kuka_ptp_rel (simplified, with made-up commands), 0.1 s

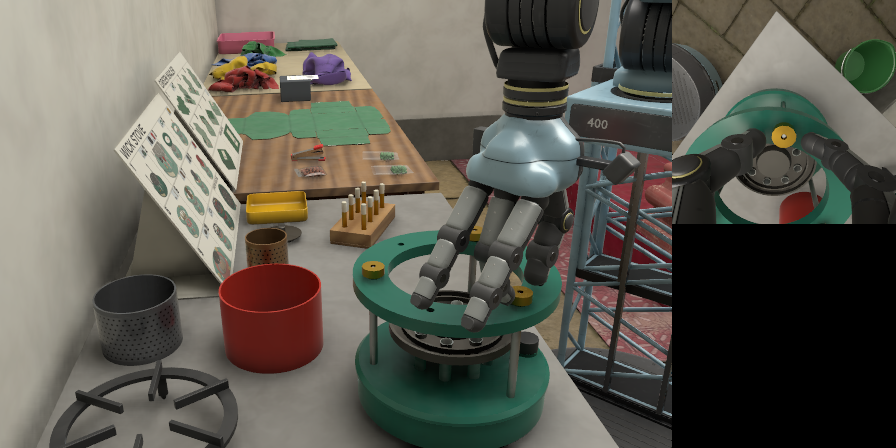R joints -7 33 1 102 1 44 11, 720 94 211, 1 2 -100, 100 -7 1, 35, tips 0 -31 176, 30 124 157, 0 28 178, -30 124 157. Torso joints 507. Base. Camera 1301 381 540, -66 -64 -39, -68 73 -3

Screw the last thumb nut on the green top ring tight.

PTP_REL {A1 1.88, A2 0.06, A3 2.43, A4 -0.02, A5 -1.76, A6 0.17, A7 -8.27}
GRIP(35.4)
